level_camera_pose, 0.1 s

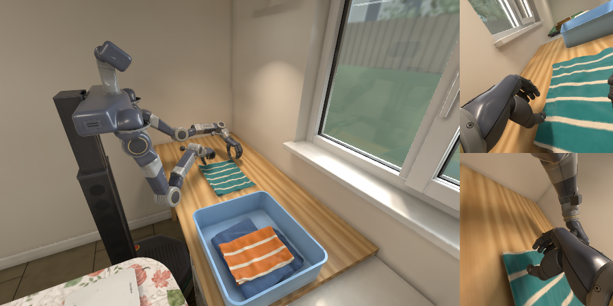R -150 678 1195, 10 95 29, 30 -30 90, 36, tips 15 21 125, 21 72 125, 4 72 125, -13 73 121, -27 75 109. L 26 680 1245, 10 92 -37, -77 31 57, 37, tips 15 -21 124, 21 -72 125, 4 -73 125, -13 -72 122, -28 -75 109. Base. Camera 1542, 0 46 89, 100 0 0
R462669549510595529530470590036t500500500i500500500m500500500r500500500l500500500 L506670561510592463423531557037t500500500i500500500m500500500r500500500l500500500 B500500500

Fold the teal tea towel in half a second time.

R461670550510595529528469591036t500499500i500501500 L507670561509592463424531558037i499499500
